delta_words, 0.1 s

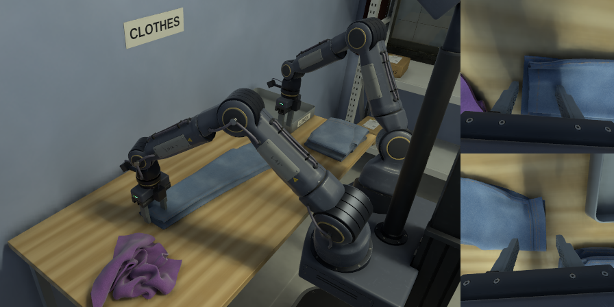R 233 751 1355, -5 100 -7, 59 8 80, 59. L -197 819 921, 5 100 7, 60 -9 80, 59. Base. Camera 842, 2 55 84, 100 -3 0

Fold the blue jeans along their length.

R right 0 L left 1 down 2 B500500500
